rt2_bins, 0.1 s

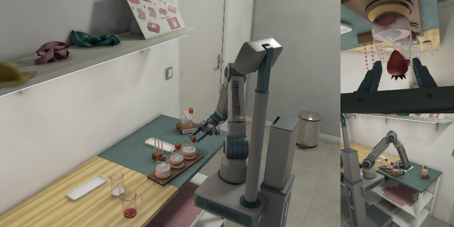R 371 -150 127, 33 84 -43, -92 39 5, 53. Base. Camera -399 1248 1015, 51 -76 -42, -84 -55 -2

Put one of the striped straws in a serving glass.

0 126 123 130 128 128 128 133 128 128 128
